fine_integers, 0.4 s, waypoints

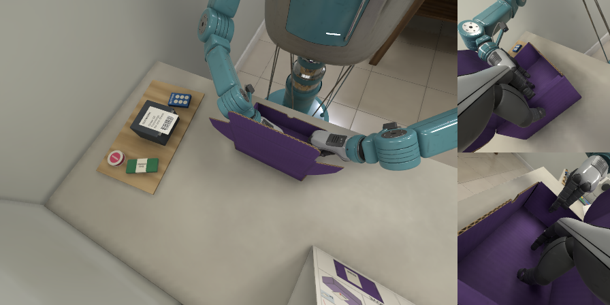R 468 9 17, -7 0 -100, 2 100 0, 28, tips 16 17 124, 15 76 125, 6 44 73. L 456 145 59, 0 -10 -100, 2 100 -10, 3, tips 16 -33 123, 16 -57 125, 6 -44 64. Base. Camera 753 84 657, -28 -26 -93, -48 87 -10
46765,867,1683,-335,-30763,30,2828,1564,1655,12405,1547,7610,12472,643,4355,7264,45562,14532,5884,339,31351,-1515,289,1559,-3289,12327,1602,-5719,12476,623,-4437,6370,0,0,0

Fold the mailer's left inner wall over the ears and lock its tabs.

46690,517,578,-375,-30708,296,3249,1493,1367,12480,1470,7968,12537,643,4356,7276,45633,14574,5573,330,31281,-3262,0,1866,-5934,11230,2166,-2942,11044,613,-4436,6355,2,-6,-2
